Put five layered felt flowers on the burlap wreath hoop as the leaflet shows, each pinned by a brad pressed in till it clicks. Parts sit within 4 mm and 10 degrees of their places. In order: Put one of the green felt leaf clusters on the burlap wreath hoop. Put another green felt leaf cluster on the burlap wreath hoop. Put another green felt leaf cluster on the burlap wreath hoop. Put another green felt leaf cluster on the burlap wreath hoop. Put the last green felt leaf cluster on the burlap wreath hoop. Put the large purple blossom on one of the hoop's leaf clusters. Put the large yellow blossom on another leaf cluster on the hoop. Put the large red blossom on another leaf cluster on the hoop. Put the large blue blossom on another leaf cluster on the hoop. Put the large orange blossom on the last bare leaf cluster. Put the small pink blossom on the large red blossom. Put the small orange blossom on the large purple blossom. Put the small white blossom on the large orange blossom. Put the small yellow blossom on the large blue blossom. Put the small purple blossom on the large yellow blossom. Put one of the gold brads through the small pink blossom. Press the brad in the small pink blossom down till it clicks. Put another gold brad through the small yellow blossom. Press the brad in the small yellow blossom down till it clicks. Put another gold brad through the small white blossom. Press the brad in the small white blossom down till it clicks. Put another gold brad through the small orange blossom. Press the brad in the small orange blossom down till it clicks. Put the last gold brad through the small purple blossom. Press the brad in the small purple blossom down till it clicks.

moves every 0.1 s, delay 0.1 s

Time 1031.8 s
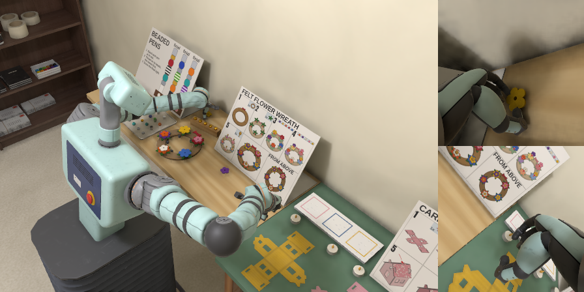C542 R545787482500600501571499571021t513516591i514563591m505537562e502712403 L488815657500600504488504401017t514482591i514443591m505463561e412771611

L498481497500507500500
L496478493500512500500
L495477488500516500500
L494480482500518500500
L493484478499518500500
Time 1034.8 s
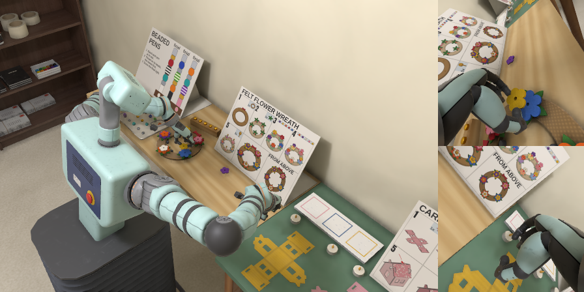C542 R545787482501600501571499571021t513516591i514563591m505537562e502711403 L466801586503600499407504537016t514482590i514443592m505463559e375768619

hold
L500505500
L501511500
L502512500501500500500
L501512500
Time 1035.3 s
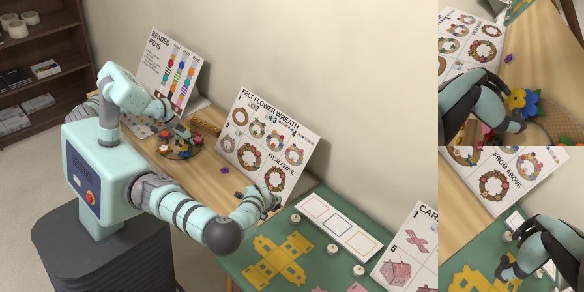C542 R545787482501600501571499571021t513516591i514563591m505537562e502711403 L467805585503600498407504536016t514482590i514443592m505463559e375770618

L499510500
L499506500
L499502500
hold
hold
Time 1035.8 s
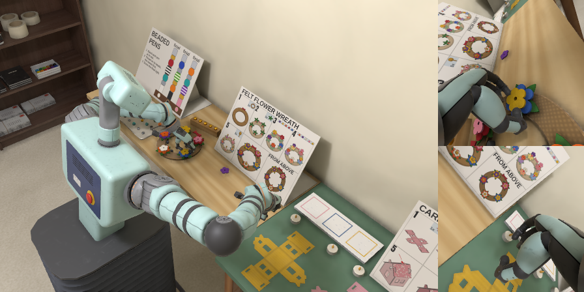C542 R545787482501600501571499571021t513516591i514563591m505537562e502711403 L467809586503600499407503537016t514482590i514443592m505463559e375773617

hold
Li500501500
Lt500501500i500499500
Lt500502500i500498500
Lt500503500i500498500
Lt500503500i500497500
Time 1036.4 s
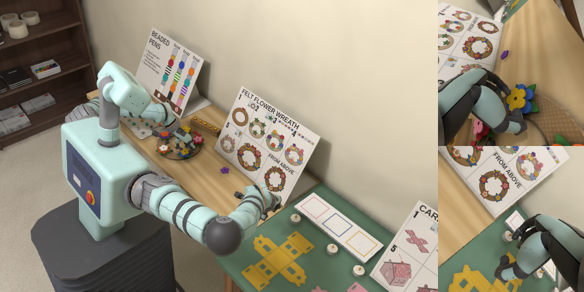C542 R545787482501600501571499571021t513516591i514563591m505537562e502711403 L467809586503600499407503537018t514483590i514442592m505463559e375773617

Li499496500m500500501
Lt500499500m500500502
Lt500499500e501504499
L499494500m500500502
L500490499t500502500i500497499
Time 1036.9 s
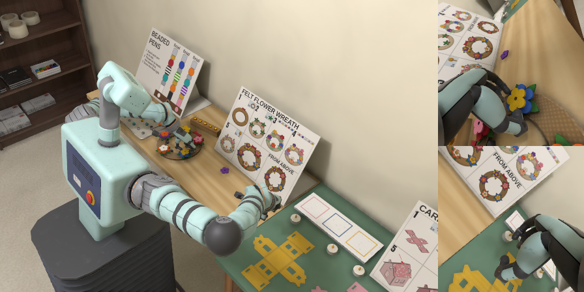C542 R545787482501600501571499571021t513516591i514563591m505537562e502711403 L467809586503600499407503537021t514484590i513438592m505463561e375773617

L505488497
L510488493500501500500
L518490489
L526493486500501500500
L533495483
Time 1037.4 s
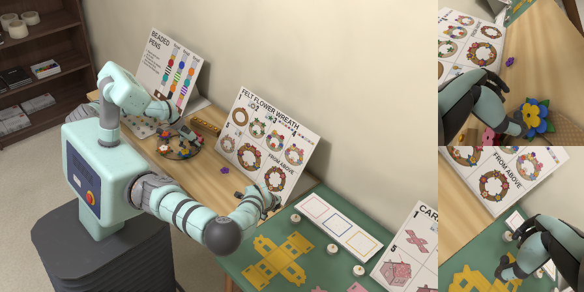C542 R545787482501600501571499571021t513516591i514563591m505537562e502711403 L472804583503600499407503537024t514486590i513435591m505464562e382772618

L537496480500502499500
L539497479500502499500
L539499479
L538501479500501499500e541506481
L537503480500502499500e538506479
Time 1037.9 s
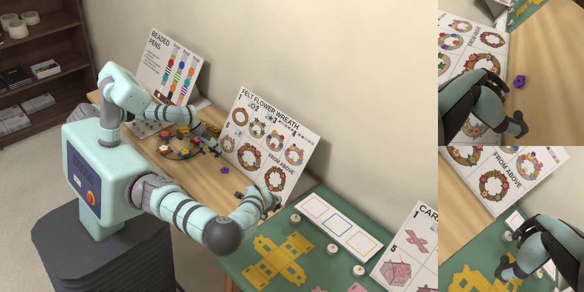C542 R545787482501600501571499571021t513516591i514563591m505537562e502711403 L495803571502600499408503540024t514486590i513435591m505464562e405774612

L531506483
L523509487500501499500
L514511492500501499500
L506511497500501499500
L501507499
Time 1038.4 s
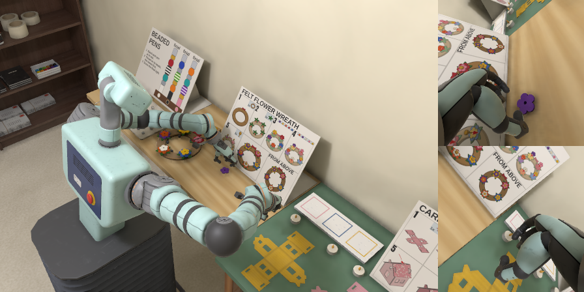C542 R545787482501600501571499571021t513516591i514563591m505537562e501711403 L509809563502600498410503543024t514486590i513435591m505464562e420776603

hold
hold
hold
L499504501
L498509501500500499500
L498509500
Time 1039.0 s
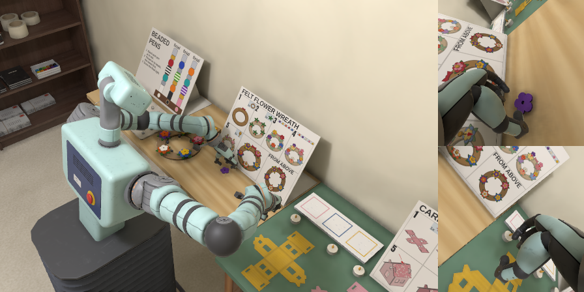C542 R545787482501600501571499571021t513516591i514563591m505537562e501711403 L509811563503600498410503543024t514486590i513435591m505464562e420778602

L499507500
L499505500
L499504500
hold
hold
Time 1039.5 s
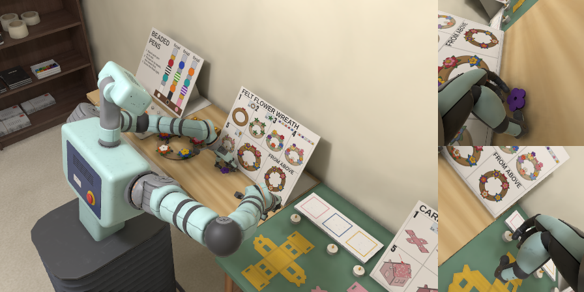C542 R545787482501600501571499571021t513516591i514563591m505537562e501711403 L509815563504600498410504543024t514486590i513435591m505464562e419780601

Lt500498500i500503500
Lt500496500i500505500
hold
Li500505500
Li500505501
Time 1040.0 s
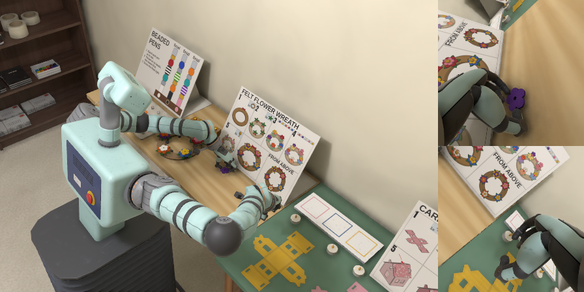C542 R545787482501600501571499571021t513516591i514563591m505537562e502711403 L509815563503600498410504543019t513483590i514439591m505464562e419780601

Lt501498501
Lt501497501i501505500
Lt500499500i500501499
Li500501499m500500499
L498496500m500500498
L498490501
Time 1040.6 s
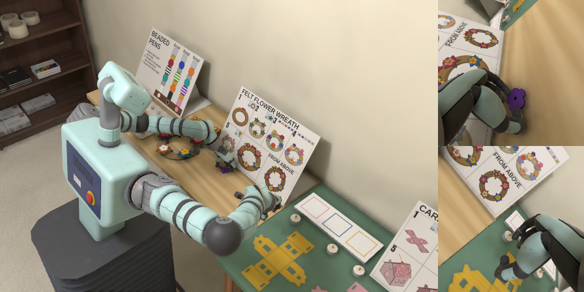C542 R545787482501600501571499571021t513516591i514563591m505537562e502711403 L509815563504600498410504543016t514482590i514443592m505463562e419780601

L498483502m500500498
L496480504
L490479510500499500500
L485479517
L482484522
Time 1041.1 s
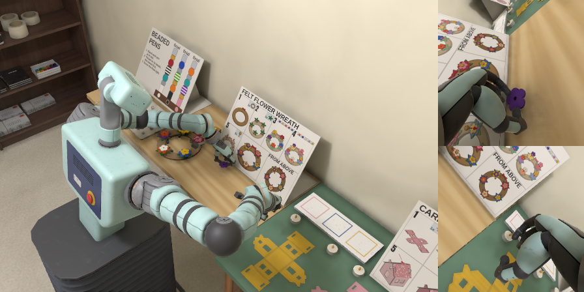C542 R545787482500600501571499571021t513516591i514563591m505537562e501711403 L507807566504600499409504542016t514482590i514443591m505463559e418776604

L481489524499499500500
L480493526
L480496526
L480497525500499501500
L480498525e479499507
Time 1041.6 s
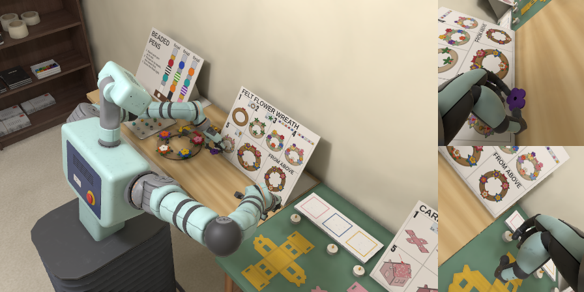C542 R545787482501600501571499571021t513516591i514563591m505537562e501711403 L497802579504600498409504541016t514482590i514443591m505463559e407773613

L480498526
L480498526500499500500
L480498526
L480498525
L480498525501499500500
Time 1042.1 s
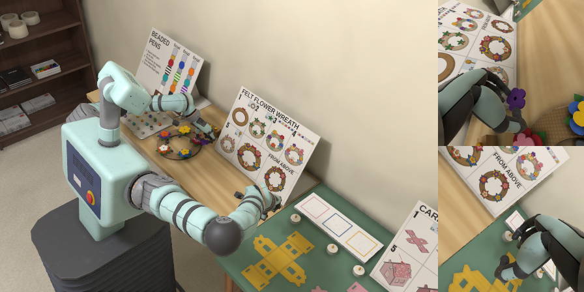C542 R545787482501600501571499571021t513516591i514563591m505537562e502711403 L487802594504600498408504539016t514482590i514443591m505463559e394771617

L479499525
L480498526500499500500
L480498526
L480498525
L480498525500499500500
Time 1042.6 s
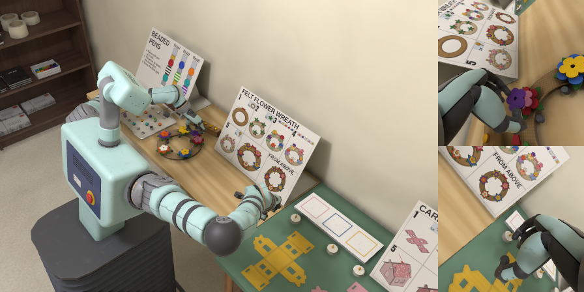C542 R545787482501600501571499571021t513516591i514563591m505537562e502711403 L476802608504600498408504538016t514482590i514443591m505463559e382768620

L480499525
L480498525
L483498521500499501500
L487498516
L492499509
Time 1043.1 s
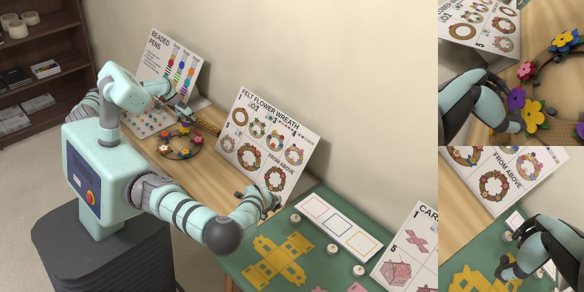C542 R545787482501600501571499571021t513516591i514563591m505537562e502711403 L466801622504600498407504537016t514482590i514443591m505463559e373764620

hold
hold
hold
hold
L501504499
L502510499
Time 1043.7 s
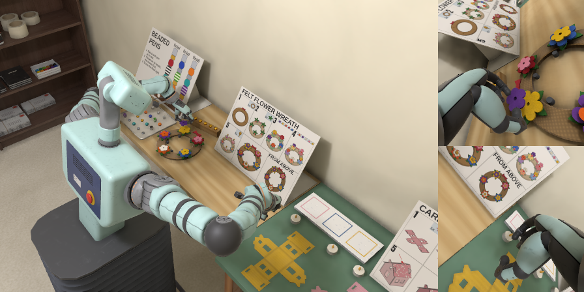C542 R545787482501600501571499571021t513516591i514563591m505537562e502711403 L464801624503600498407504536016t514482590i514443591m505463559e371764620

L501513499501500499500
L500513499
L499510499
L499506499
hold
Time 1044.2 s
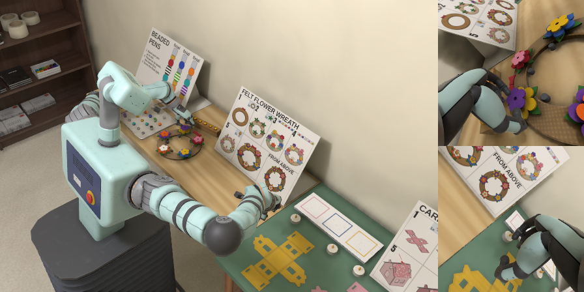C542 R545787482501600501571499571021t513516591i514563591m505537562e502711403 L465808624504600499407504536016t514482590i514443591m505463559e372768619

hold
L499499500
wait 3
Lt500501500i500499500
Lt500502500i500498500
Lt500503500i500498500
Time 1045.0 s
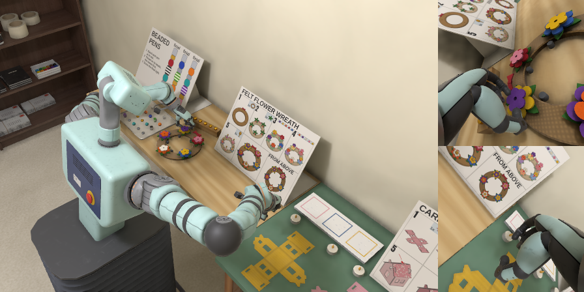C542 R545787482501600501571499571021t513516591i514563591m505537562e502711403 L465809624504600499407504536017t514482590i514442592m505463559e372768619

Lt500503500i500497500
Lt500501500i500496500m500500501
Li499497500m500500502
L499498499t500499500
L499494499m500500502
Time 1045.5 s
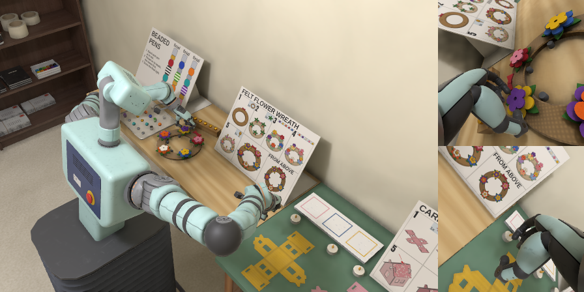C542 R545787482501600501571499571021t513516591i514563591m505537562e502711403 L465809624504600499407504536021t514485590i514438592m505464561e372768619

L500489500500499500500t500497500i500503500
L505487500500496500500t500499500i500502500e506498502
L511488500500493501500t500499500m500500499e511499502
L520490501500488501500t500498500m500500501
L528492502500485501500t500499500i500502500m500500499
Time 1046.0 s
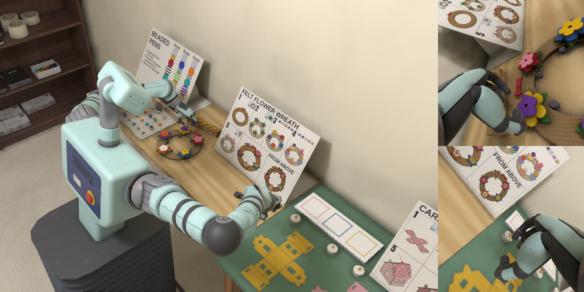C542 R545787482501600501571499571021t513516591i514563591m505537562e502711403 L469804624503600499404503528019t514483590i514440592m505464562e374767620

L534495502500483501500t500499500m500500501
L538496502501483501500t500499500m499500500
L535496502501483501500i500501500m500500499
L529497501500483500500t500499500m500500501
L521498500500485500500m500500501
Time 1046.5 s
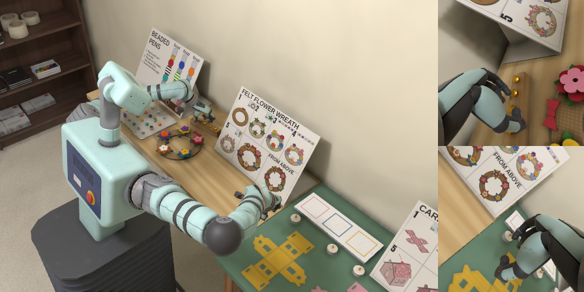C542 R545787482501600500571499571021t513516591i514563591m505537562e502711403 L488803625500600499400500497016t514481590i514442592m505464562e390766620

L514498500501489500500i500499500m500500501
L507498500501494500500
hold
hold
hold
L499505500
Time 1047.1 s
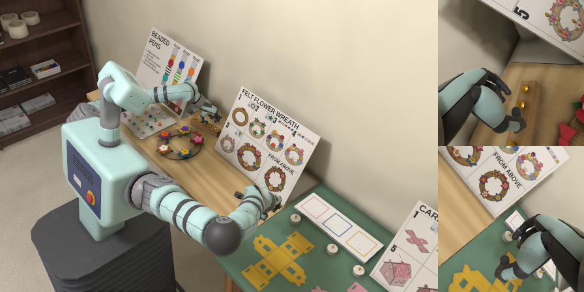C542 R545787482501600501571499571021t513516591i514563591m505537562e501711403 L494802625500600500401500483015t514480590i514441592m505464563e397766619

L499510501500501499500
L499510500
L499508500
L499506500
L498504499
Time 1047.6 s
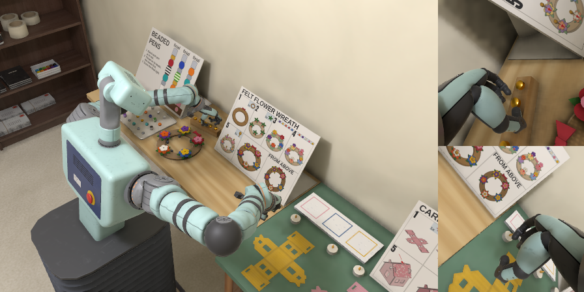C542 R545787482501600501571499571021t513516591i514563591m505537562e501711403 L494807626500600500401500484015t514480590i514441592m505464563e397769618

L498502499
hold
Li500501501
hold
L499501500t501500501
L499500500
L498499500
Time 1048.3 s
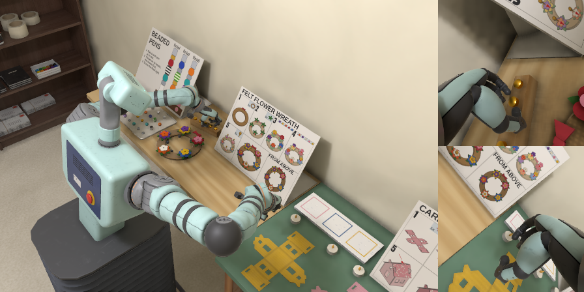C542 R545787482501600501571499571021t513516591i514563591m505537562e502711403 L494808626501600500401501484015t514480590i514441591m505464563e397769617

L498499500
hold
Lt500497500i500503501
Lt500495499i500505500
hold
Lt500497500i501505500
Li500505500
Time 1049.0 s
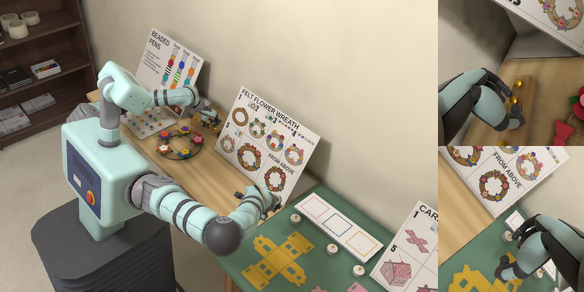C542 R545787482501600501571499571021t513516591i514563591m505537562e502711403 L494808626501600500401501484009t514476590i515446592m505464563e397769617

Lt500498500i500505500
Lt500503500i501505500
Lt500501499i500501499m500500499
L499498499t500500499m500500498
L499495499t501497499i500500499
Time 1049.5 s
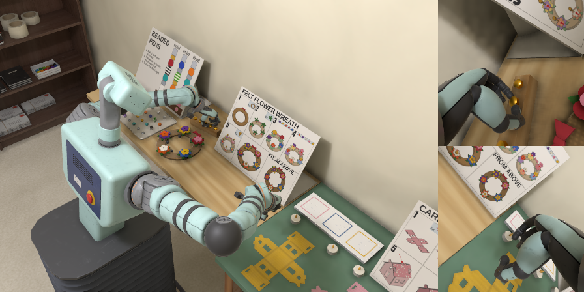C542 R545787482501600501571499571021t513516591i514563591m505537562e501711403 L494808626500600500401500484007t514477590i515450591m505464562e397769617

L499491500i500501500m500500498
L499488500
L499485500t500499500
L499482500m500500499
L498482499
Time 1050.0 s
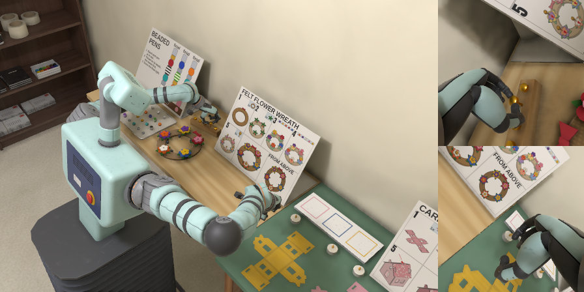C542 R545787482501600501571499571021t513516591i514563591m505537562e501711403 L494803626501600500401501484006t515475590i515449592m505464560e397767618

L496483495
L493485490
L488489484
L484492478
L482495475
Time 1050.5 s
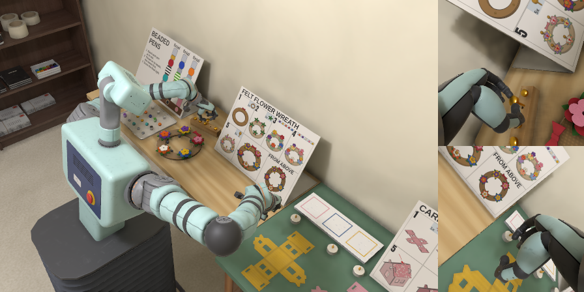C542 R545787482501600501571499571021t513516591i514563591m505537562e501711403 L490796620501600500401501484006t515475590i515449592m505464559e394763620

L482499474
L482501474
L483503475
L486506480
L490509487
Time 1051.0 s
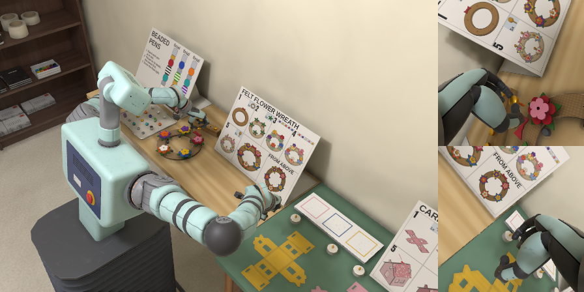C542 R545787482501600501571499571021t513516591i514563591m505537562e502711403 L480796607501600500401501484006t515475590i515449592m505464559e386764621

L495506493
hold
hold
hold
L500501501
L502504501501500499500
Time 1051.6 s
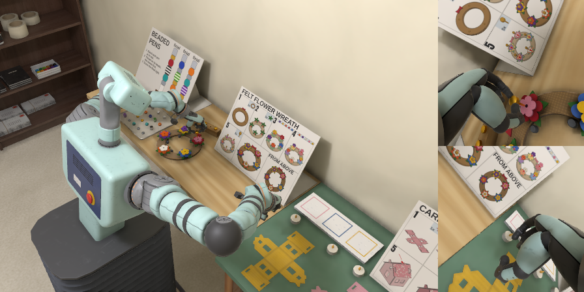C542 R545787482501600501571499571021t513516591i514563591m505537562e502711403 L479799604500600500401500484006t515475590i515449592m505464559e385765621

L501505501
L500505500
L499506499
L498507500
L498507500
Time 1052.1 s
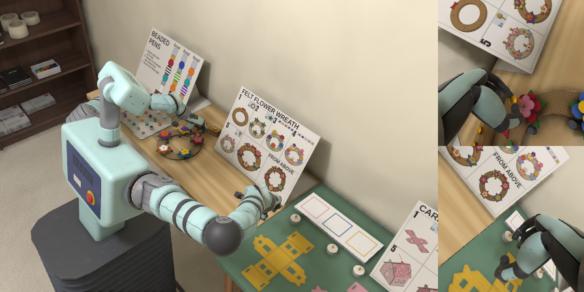C542 R545787482501600501571499571021t513516591i514563591m505537562e502711403 L480802604501600501401501484006t515475590i515449592m505464559e385768620

L498506499
L499505500e500508496
L499505500
hold
hold
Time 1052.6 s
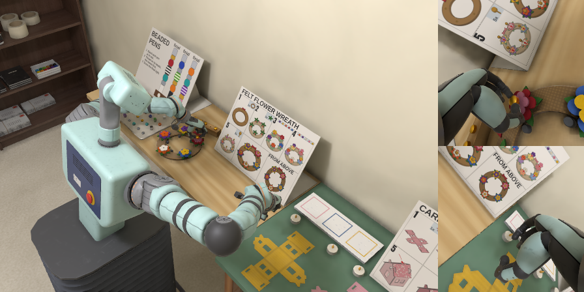C542 R545787482501600501571499571021t513516591i514563591m505537562e502711403 L479806605501600501401501484006t515475590i515449592m505464559e384771618

hold
L499500500t499497499i501504498m500500499
L499501500
Lt500499500i500501500
Lt501501500i500499500m500500501
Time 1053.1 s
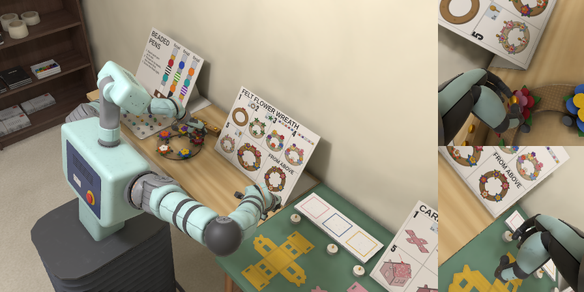C542 R545787482501600501571499571021t513516591i514563591m505537562e502711403 L479807605501600501401501484005t514475590i515450591m505464558e384771618

Lt501502500i500498500m500500501
Lt500503500i499497500
Lt500503500
Lt499501500i499496500m500500501
Lt500499500m500500502
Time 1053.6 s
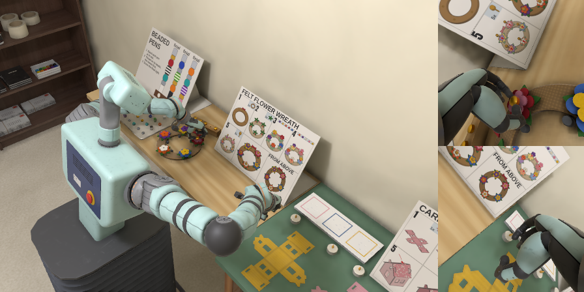C542 R545787482501600501571499571021t513516591i514563591m505537562e502711403 L479807605501600501401501484010t515478590i515447592m505464559e384771618

L499498499m500500502
L498495499t500499500m500500502
L498492498499500501500
L499493499
L499496500500500501500
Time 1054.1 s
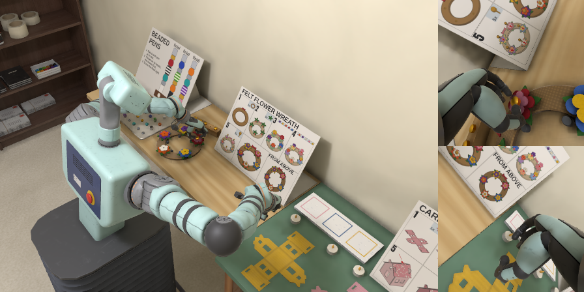C542 R545787482501600501571499571021t513516591i514563591m505537562e502711403 L479806604501600500401501484011t515477591i514444592m505464562e384770618

hold
Lt500497500i500503500
Lt500495500i501505500
hold
Li501504500
